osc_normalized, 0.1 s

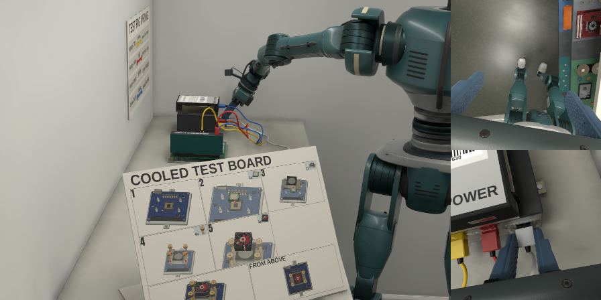R -301 -740 54, 17 -52 -83, -95 -32 1, 23. L 350 156 352, 0 0 -100, 0 -100 0, 110. Base. Camera 1744 65 678, -88 -35 -33, -38 93 3

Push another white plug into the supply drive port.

[0.003, -0.015, 0.000, 0.000, 0.000, 0.000, 1.00, 0.000, 0.000, 0.000, 0.000, 0.000, 0.000, -1.00, 0.000, 0.000, 0.000]
